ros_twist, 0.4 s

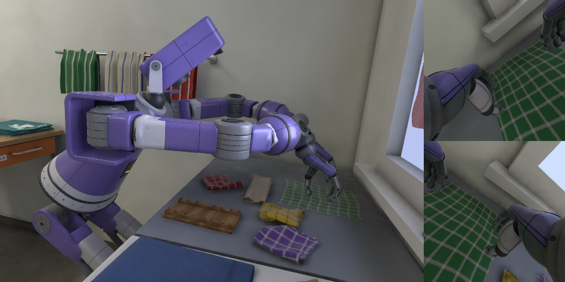R 670 89 827, 0 0 -100, 99 -13 0, 45, tips 15 17 124, 21 77 126, 4 77 125, -13 77 122. L 692 269 827, 0 0 -100, -99 13 0, 45, tips 15 -17 124, 21 -77 125, 4 -76 125, -12 -78 122. Base. Camera 503 -798 1157, -22 95 -21, 97 23 6

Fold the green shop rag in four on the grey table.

right_twist: {linear: {x: 0.004, y: -0.004, z: -0.019}, angular: {x: 0.00, y: 0.00, z: -0.02}}
right_gripper: {position: 0.045}
right_thumb: {thumb_x: 0.000, thumb_y: 0.000, thumb_z: 0.000}
right_index: {index_x: 0.000, index_y: 0.000, index_z: 0.000}
right_middle: {middle_x: 0.000, middle_y: 0.000, middle_z: 0.000}
right_ring: {ring_x: 0.000, ring_y: 0.000, ring_z: 0.000}
left_twist: {linear: {x: 0.006, y: -0.002, z: -0.020}, angular: {x: 0.00, y: 0.00, z: -0.01}}
left_gripper: {position: 0.045}
left_thumb: {thumb_x: 0.000, thumb_y: 0.000, thumb_z: 0.000}
left_index: {index_x: 0.000, index_y: 0.000, index_z: 0.000}
left_middle: {middle_x: 0.000, middle_y: 0.000, middle_z: 0.000}
left_ring: {ring_x: 0.000, ring_y: 0.000, ring_z: 0.000}
cmd_vel: {linear: {x: 0.000, y: 0.000}, angular: {z: 0.000}}
